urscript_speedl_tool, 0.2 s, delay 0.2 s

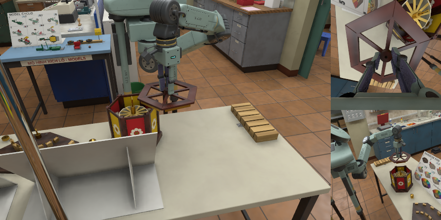R -2 375 727, 1 100 -1, -46 1 89, 28. Base. Camera 644, -2 54 84, 100 3 0

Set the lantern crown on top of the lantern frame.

speedl(in_tool([0.172, 0.157, -0.018, -0.02, 0.01, 0.20]), a=5)
rq_move(212)
set_base([0.000, 0.000, 0.00])
